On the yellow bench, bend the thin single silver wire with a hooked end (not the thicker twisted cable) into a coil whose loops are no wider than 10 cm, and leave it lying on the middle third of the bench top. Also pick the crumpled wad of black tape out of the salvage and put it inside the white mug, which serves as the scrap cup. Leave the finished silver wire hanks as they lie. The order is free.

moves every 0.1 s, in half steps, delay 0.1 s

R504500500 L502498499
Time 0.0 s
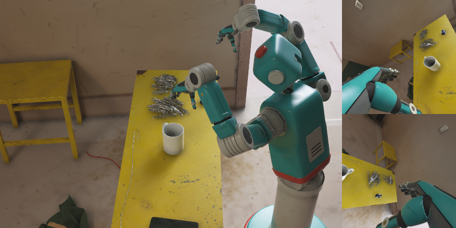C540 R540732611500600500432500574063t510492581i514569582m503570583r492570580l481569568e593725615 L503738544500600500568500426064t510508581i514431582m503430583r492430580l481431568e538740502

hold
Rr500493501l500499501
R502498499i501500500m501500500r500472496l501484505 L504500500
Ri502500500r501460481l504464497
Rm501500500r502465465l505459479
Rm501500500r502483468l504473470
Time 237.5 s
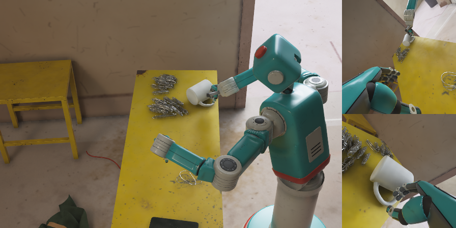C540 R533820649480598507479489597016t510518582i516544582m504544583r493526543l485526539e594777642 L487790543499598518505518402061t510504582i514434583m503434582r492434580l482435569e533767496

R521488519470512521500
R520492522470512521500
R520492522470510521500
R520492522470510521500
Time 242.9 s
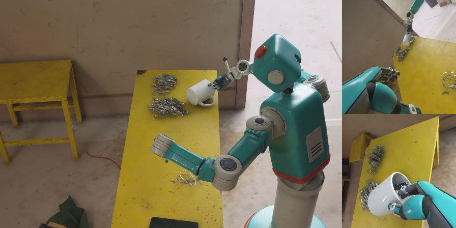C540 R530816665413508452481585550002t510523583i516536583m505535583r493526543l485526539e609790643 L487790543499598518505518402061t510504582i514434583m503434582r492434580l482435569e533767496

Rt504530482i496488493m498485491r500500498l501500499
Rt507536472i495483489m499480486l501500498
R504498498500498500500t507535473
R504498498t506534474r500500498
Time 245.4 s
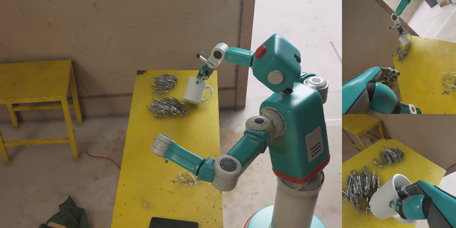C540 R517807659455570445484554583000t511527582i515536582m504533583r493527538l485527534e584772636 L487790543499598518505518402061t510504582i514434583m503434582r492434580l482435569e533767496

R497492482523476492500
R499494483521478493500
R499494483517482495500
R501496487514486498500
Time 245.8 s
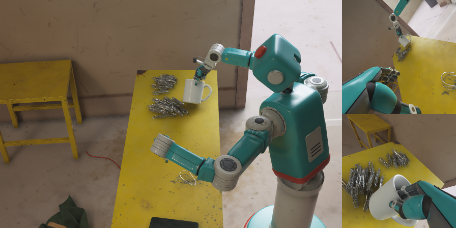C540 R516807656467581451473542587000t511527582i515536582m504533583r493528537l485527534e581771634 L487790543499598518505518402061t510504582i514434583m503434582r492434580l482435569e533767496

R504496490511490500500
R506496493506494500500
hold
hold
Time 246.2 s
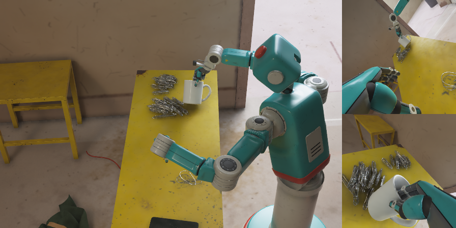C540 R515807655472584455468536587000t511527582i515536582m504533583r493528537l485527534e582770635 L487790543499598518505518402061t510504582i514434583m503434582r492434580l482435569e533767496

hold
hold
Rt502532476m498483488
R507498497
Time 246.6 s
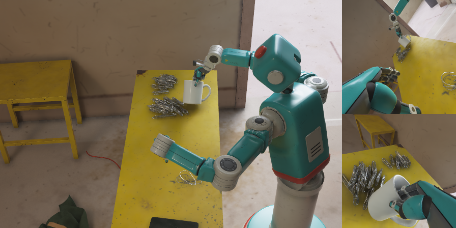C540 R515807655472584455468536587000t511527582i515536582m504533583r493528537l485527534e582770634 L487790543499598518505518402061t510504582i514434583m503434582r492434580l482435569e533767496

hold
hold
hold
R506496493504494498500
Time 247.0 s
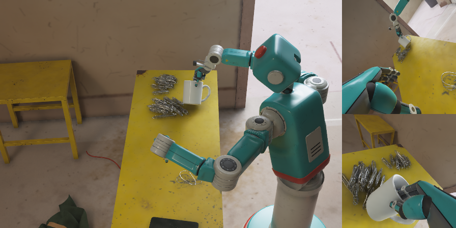C540 R516807655471584455468536587000t510527581i515536582m504533583r493528537l485527534e583770635 L487790543499598518505518402061t510504582i514434583m503434582r492434580l482435569e533767496

R504496490508490499500
R505496485513486499500
R504496483517482499500
R506498482522478500500
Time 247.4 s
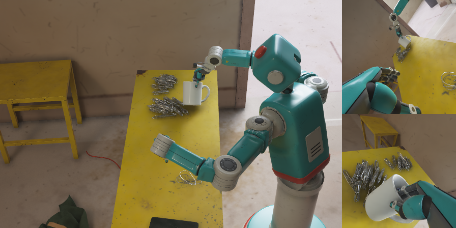C540 R516807653476588458461531587000t510527581i515536582m504533583r493528537l485527534e583770635 L487790543499598518505518402061t510504582i514434583m503434582r492434580l482435569e533767496

R507500482522476500500t503532477i496481488m498482486
R507500482522474501500
R509500481522474501500
R512502482523474503500i496482489m497480485
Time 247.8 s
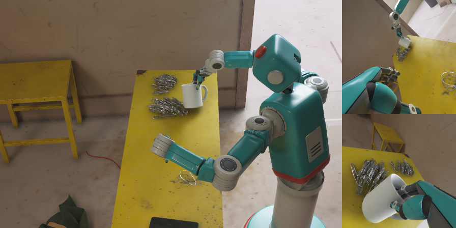C540 R516807650482594469446517582000t508527581i515535582m504534584r493528537l485527534e586769638 L487790543499598518505518402061t510504582i514434583m503434582r492434580l482435569e533767496

R513504484524472505500
R513504486522472506500
R516506487522472506500
R517508489521472508500
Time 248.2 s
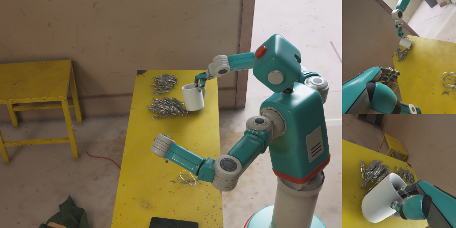C540 R519808647484597482430502572000t508527581i515535582m505534584r493528537l485527534e591769640 L487790543499598518505518402061t510504582i514434583m503434582r492434580l482435569e533767496

R519508488521472508500
R518508490519472509500
R519510494520472511500
R522510495518472512500t506531478m497479484
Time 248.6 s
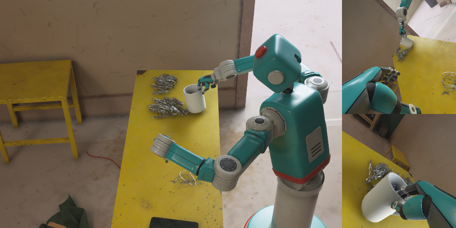C540 R522810646480598493418487555000t507527581i515534582m505535584r493528537l485527534e596770643 L487790543499598518505518402061t510504582i514434583m503434582r492434580l482435569e533767496

R522510495518472512500
R521508498516476513500
R519506499511478511500
R515504500508482509500
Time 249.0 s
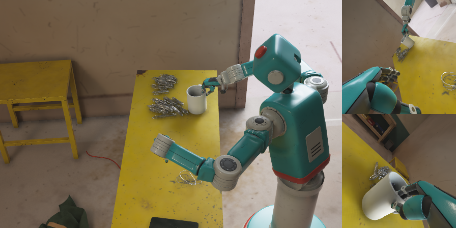C540 R525812645472596501411474537000t507527581i515534582m504535584r493528537l485527534e603773646 L487790543499598518505518402061t510504582i514434583m503434582r492434580l482435569e533767496

R511504500507488506500t507531478m497479483
R508502499503494503500
hold
hold
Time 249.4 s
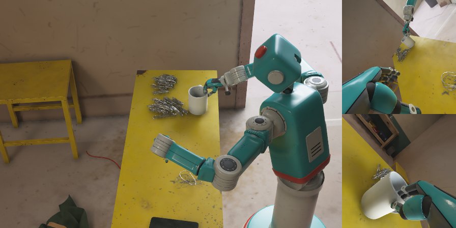C540 R527813645469595502409469529000t507527581i515534582m504535584r493528537l485527534e607774646 L487790543499598518505518402061t510504582i514434583m503434582r492434580l482435569e533767496

hold
Rt507531478m497478482
R502498499
R499500503
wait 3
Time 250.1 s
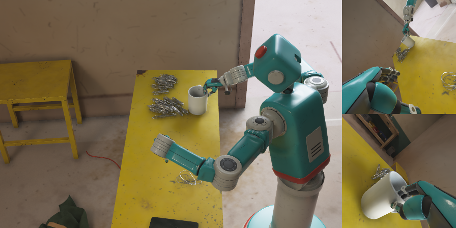C540 R527813646469595502409469529000t508527581i515534582m504535584r493528537l485527534e606774646 L487790543499598518505518402061t510504582i514434583m503434582r492434580l482435569e533767496

R502494499
R503490497
R508482492501498502500t508531478m497478481
R511478489501496502500
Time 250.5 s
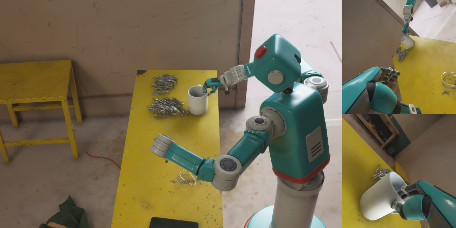C540 R527812646469595502409469529000t508527581i515534582m504535584r493528537l485527534e606773646 L487790543499598518505518402061t510504582i514434583m503434582r492434580l482435569e533767496

R511482480500494500500
R510490472500492500500
R512492462500488500500
R513492453500486500500t510531478m497477480
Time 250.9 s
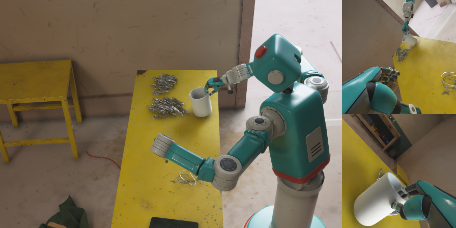C540 R528810641469595501408469524000t507527581i515534582m504535584r493528537l485527534e608772647 L487790543499598518505518402061t510504582i514434583m503434582r492434580l482435569e533767496

R506492443500484500500
R499494437501482502500
R488494436499480503500
R478496438498478501500
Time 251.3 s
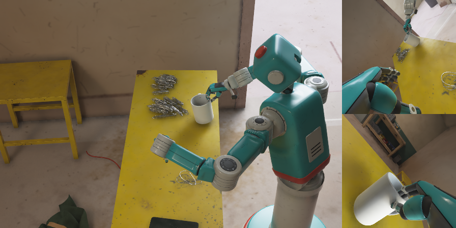C540 R529809629469595498406469513000t507527581i515534582m504535584r493528537l485527534e607772647 L487790543499598518505518402061t510504582i514434583m503434582r492434580l482435569e533767496

R472496438500478500500e451494486
R468496440500480500500e447492483
R466498440501480502500t510531478m497476479e446494480
R463498444501478502500
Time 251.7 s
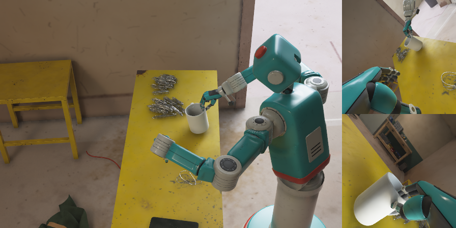C540 R521809615470595492405470496000t507527581i515534582m504535584r493528537l485527534e596771643 L487790543499598518505518402061t510504582i514434583m503434582r492434580l482435569e533767496

R458498448500478500500
R455498450498480501500
R452500453499480503500
R451502456501478502500
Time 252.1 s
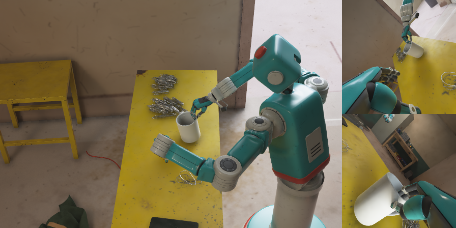C540 R513809605471595488406470484000t508527581i515534582m504535584r493528537l485527534e587770638 L487790543499598518505518402061t510504582i514434583m503434582r492434580l482435569e533767496

R453500461501480502500
R459498465501484502500e455500454
R469496472499488503500e468520466
R478498479498490501500t511531478m497476478e478532474
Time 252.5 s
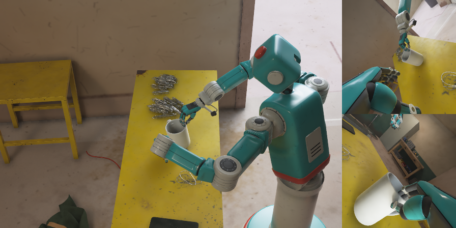C540 R502810597473595485409470471000t508527581i515534582m504535584r493528537l485527534e577767629 L487790543499598518505518402061t510504582i514434583m503434582r492434580l482435569e533767496

R490504487e489532485
R500510494e494526492
R506510498e498522496
R506508500e499520498
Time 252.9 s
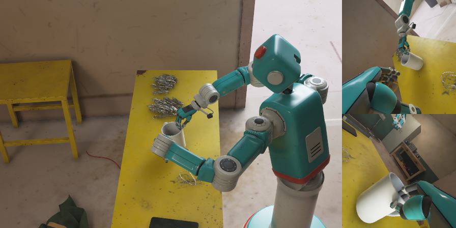C540 R500811595474595483410469468000t509527581i515534582m504534584r493528537l485527534e574772626 L487790543499598518505518402061t510504582i514434583m503434582r492434580l482435569e533767496

R504508500e501518497
R504506500e498516496
hold
Rt504532477m498481482
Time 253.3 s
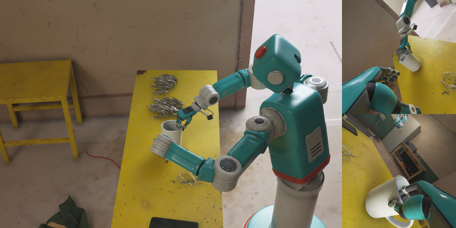C540 R500813595474595483410469468000t514526582i515535582m504530581r493528537l485527534e574775626 L487790543499598518505518402061t510504582i514434583m503434582r492434580l482435569e533767496

R504500498i496482489m498484485
Rt497532477i496482488m498489490
Rt495531478m499490492
R506496498t493529481i496483489m499492494
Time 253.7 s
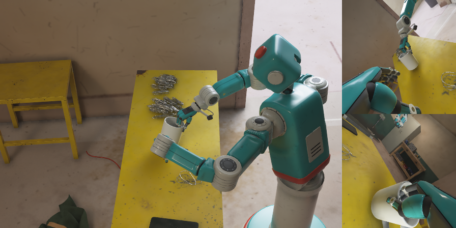C540 R500813595473595483410469468000t519527581i515535582m503526578r493528537l485527534e574776626 L487790543499598518505518402061t510504582i514434583m503434582r492434580l482435569e533767496

R506494498t492528482i496483490m499493495
R505490496502500499500t491527482i497484490e499506498
R506488493503500497500t491527483i496484491m499494497e496506495
R509488485506500493500t491527483i497485491m499495497e492498491
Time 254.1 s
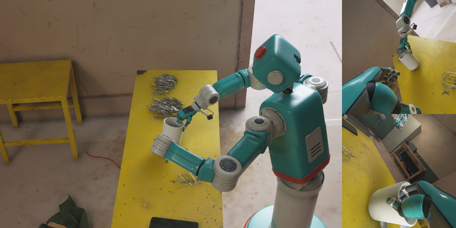C540 R500812595474595484410470468000t518527582i515535582m503526579r493528537l485527534e574776626 L487790543499598518505518402061t510504582i514434583m503434582r492434580l482435569e533767496

R510488476511500489500e487490484
R510490472512500486500t490527483e484494478
R511492469513500486500e483494475
R510496472512500486500m499496497
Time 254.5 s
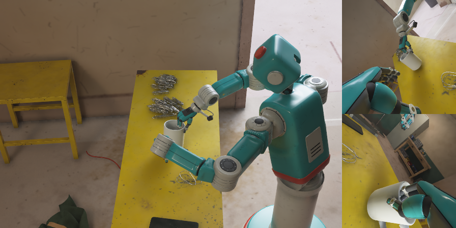C540 R502811590484598492408482466000t518527582i514535582m504527580r493528537l485527534e572774622 L487790543499598518505518402061t510504582i514434583m503434582r492434580l482435569e533767496

R510498476511500489500
R507500486508500492500
R506500493
R504500498
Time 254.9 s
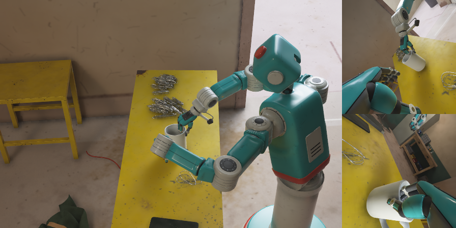C540 R503811587490599497407490465000t517527582i515535582m504529581r493528537l485527534e570773619 L487790543499598518505518402061t510504582i514434583m503434582r492434580l482435569e533767496

hold
Rt491527482m499495497
hold
Rm499496498
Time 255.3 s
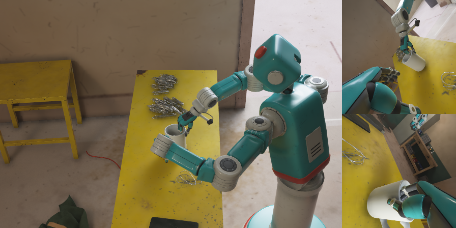C540 R503811587490599497407490465000t516527582i515536582m504529581r493528537l485527534e570773619 L487790543499598518505518402061t510504582i514434583m503434582r492434580l482435569e533767496

Rt491526483i498486493
R504500498t490524485i498487494m500497499
R505502496503500501500t490523486i498488494m499499500
R506504493505500502500t489522487m499499500
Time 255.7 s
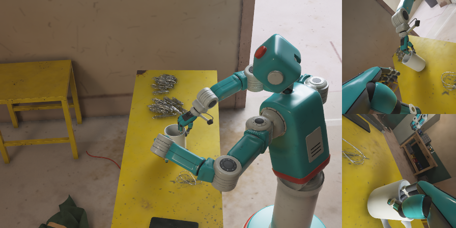C540 R503812586490599497407490465000t516527582i515536583m505530581r493528537l485527534e570773619 L487790543499598518505518402061t510504582i514434583m503434582r492434580l482435569e533767496

R507504491507500501500t489521488i498489495m499499500
R506502489507500501500i497492496m499494496e496512491
R506502489507500501500t495520489i497495498m499488492e496516491
R506502493505500502500t501516492i497497499m498484490
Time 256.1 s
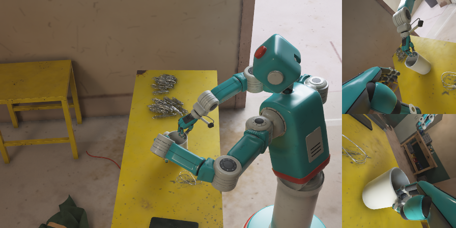C540 R503813584489599503407491465000t502529580i517532581m504537585r493528537l485527534e569774618 L487790543499598518505518402061t510504582i514434583m503434582r492434580l482435569e533767496

R505502496t504516493i498497499m498483490
R504500498503500501500t505516493i498496498
Rt506517493i498495498m498485492
hold
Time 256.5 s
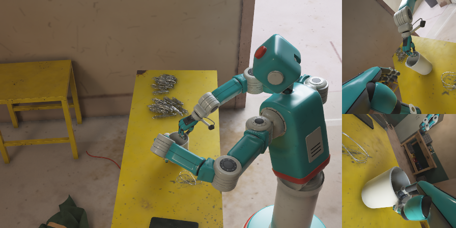C540 R503813584488599505407491465000t502527581i515532581m505536584r493528537l485527534e569774618 L487790543499598518505518402061t510504582i514434583m503434582r492434580l482435569e533767496

Rt507518492i499495498
hold
R504500498t504510497i500497499m499492496
Rt499500500i499500500m500499500
Rt499498500i500502500m500502500
Rt500496500i499505500m500504500
Rt503490500i500512501m500512499r500500501l500500501
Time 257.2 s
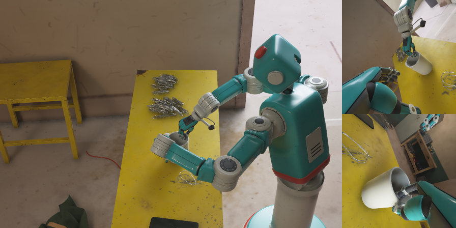C540 R503813584488599505407491465001t502524581i514534581m505537584r493528537l485527534e569774617 L487790543499598518505518402061t510504582i514434583m503434582r492434580l482435569e533767496

Rt506487500i500513501m499513498r500498502l501498502
Rt506491501i501510501m499509499r500499504l501499503
Rm499503499r500499503
Rt502500500i501502500
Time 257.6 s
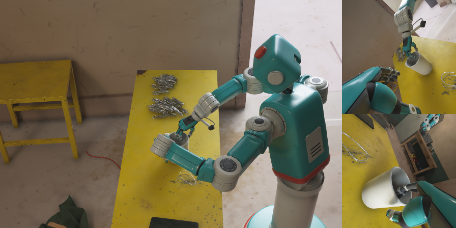C540 R503813584488599505407491464024t508514582i515546582m505549583r493527540l486526536e569774617 L487790543499598518505518402061t510504582i514434583m503434582r492434580l482435569e533767496

Rt502501500r500500501l500500501
Rr500500501l500500501
Rt501500500i500501500m500499500r500500501
R504492500r500500501l500500501
R504484500r500500501l500500501
R504472500r500500501l500500501
R505460502r500500501l500500501
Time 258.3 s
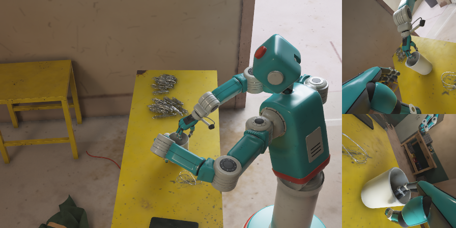C540 R503812584488599505407491465024t510514582i515548582m505548583r494527542l486526538e569773618 L487790543499598518505518402061t510504582i514434583m503434582r492434580l482435569e533767496

R511448506500502500500r500500501
R519438514498504501500
R534442525496512502500
R552454541494522502500
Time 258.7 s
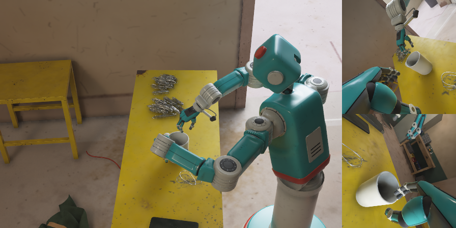C540 R505802585488599504407491466024t510514582i515548582m505548583r494526543l486526539e570768620 L487790543499598518505518402061t510504582i514434583m503434582r492434580l482435569e533767496

R566464553493528505500
R572472558492532506500
R575476559492534506500
R576478561492534506500
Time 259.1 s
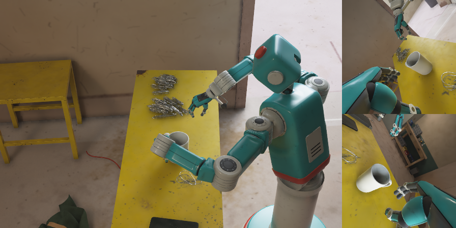C540 R517794596486599502402486484024t510514582i515548582m505548583r494526543l486526539e581763633 L487790543499598518505518402061t510504582i514434583m503434582r492434580l482435569e533767496

R577482565493534505500
R581488568497534503500
R581492568499534503500
R582494570501534502500
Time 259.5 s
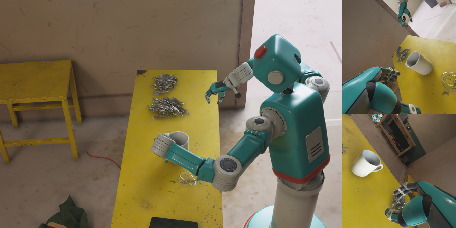C540 R534790611482598502402482512024t510514582i515548582m505548583r494526543l486526539e601762645 L487790543499598518505518402061t510504582i514434583m503434582r492434580l482435569e533767496

R582496570500534500500
R582498570500534500500
R578498567501534502500
R571496561503530501500
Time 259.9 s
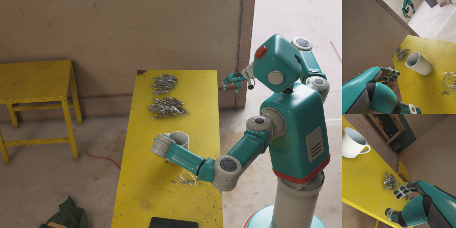C540 R549789624482598506407481533024t510514582i515548582m505548583r494526543l486526539e616763647 L487790543499598518505518402061t510504582i514434583m503434582r492434580l482435569e532767496

R561496552502526499500
R549498544500520500500
R534498529501514502500
R516498513
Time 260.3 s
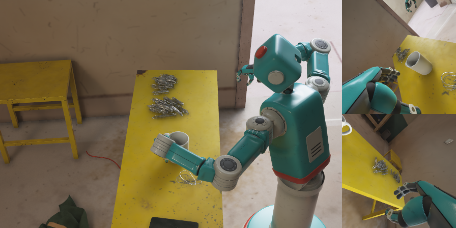C540 R562789635483598510415480550024t510514582i515548582m505548583r494526543l486526539e632764646 L487790543499598518505518402061t510504582i514434583m503434582r492434580l482435569e532767496

R505500502500502500500
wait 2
R502498499
Lt511493502i501495499m500498500r500499500
Lt529477498i501487495m500490499r499494499l499498499
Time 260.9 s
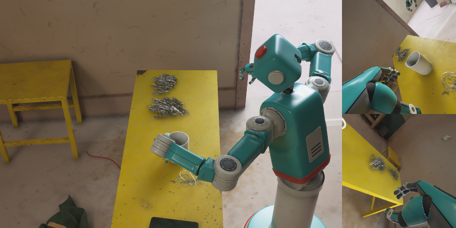C540 R564789637483598511417480552024t510514582i515548582m505548583r494526543l486526539e634765645 L487790543499598518505518402061t510504582i514434583m503434582r492434580l482435569e532767496

Lt538458487i503480489m500476494r498485496l497496498
Lt527445474i503478484m500470488r497480492l494488491
Lt503447469r497481490l493486488
Lt489464478m500488491r498485489
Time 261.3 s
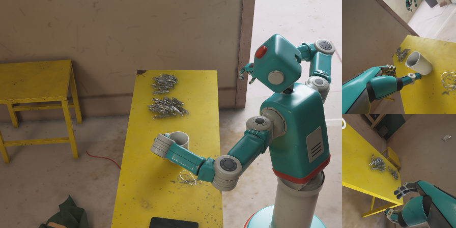C540 R563789637483598511417480552024t510514582i515548582m505548583r494526543l486526539e634765645 L487790543499598518505518402045t550468572i516415573m503412578r490421576l479430567e532767496

Li501496496m500495494
Lt492494498r500495495
L504500500498500501500t495497499m500498498
L512510502496498500500m500499500
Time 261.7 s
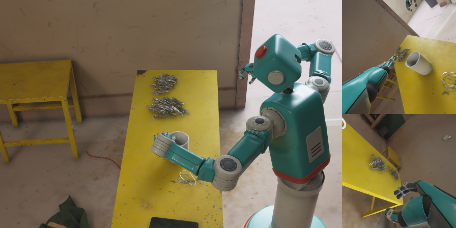C540 R563789637483598511417480552024t510514582i515548582m505548583r494526543l486526539e634765645 L487790543499598518505518402021t540433550i518406564m503400568r488406566l474420558e532767496

L519520503494494500500r500499499l500499498
L528530505491492499500
L535540507488490498500m500500499
L543550508486488497500m500499498
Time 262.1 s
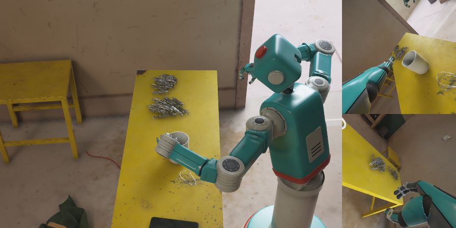C540 R563789637483598511417480552024t510514582i515548582m505548583r494526543l486526539e634765645 L490794543499599514509514401020t537431549i518405564m503399568r489404564l474420558e535767494

L550558509484484498500m500500499
L554562510482484499500
L552562510484484498500
L544562512486486497500e498492501
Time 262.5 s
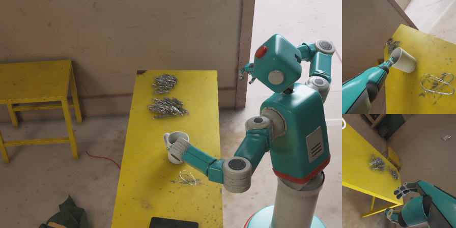C540 R564789637483598511417480552024t510514582i515548582m505548583r494526543l486526539e634765645 L500806545500600502519502402019t537431549i518405564m503399567r489404564l474420558e541764492

L535564511488488498500
L521560513493492499500
L510554513496496500500
L502544510
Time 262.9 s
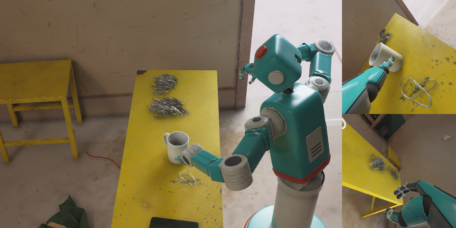C540 R564789637483598511417480552024t510514582i515548582m505548583r494526543l486526539e634765645 L507820548502600494527493404019t537431549i518405564m503399567r489404564l474420558e539763493

L499534509500498500500
L494518511
L491506515
L492498517500502500500
